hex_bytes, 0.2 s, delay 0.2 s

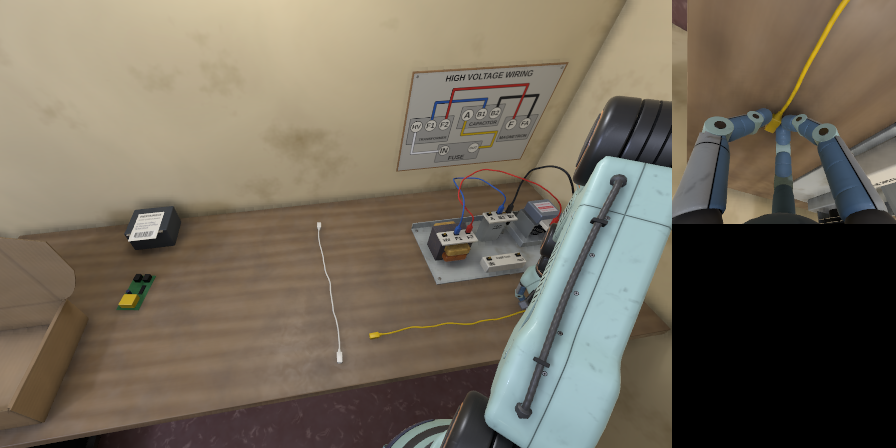R 515 727 426, 18 98 3, -17 0 99, 9, tips 0 -24 147, 5 2 147, -8 3 148. Base. Head -33 45. Camera 742, 0 71 70, 100 0 0

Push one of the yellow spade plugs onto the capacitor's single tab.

7F47FB7A0800800800A828008D973674278D6848C4794674800800800800800
